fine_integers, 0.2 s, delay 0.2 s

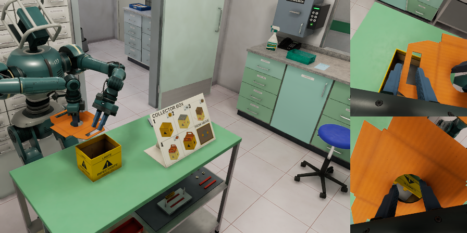R 441 -81 226, 0 1 -100, -70 72 1, 40. L 568 -65 256, 0 -57 -82, -100 -1 0, 28. Base. Camera 1460 -784 1001, -47 71 -52, 81 59 7
44055,-8081,22617,-11801,29077,133,4025,56779,-6520,25621,18822,-18712,5868,2774,0,0,0

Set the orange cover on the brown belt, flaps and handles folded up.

43665,-8794,21967,-10423,29640,-88,4653,52252,1614,26785,19052,-17308,6846,8124,-8,18,1
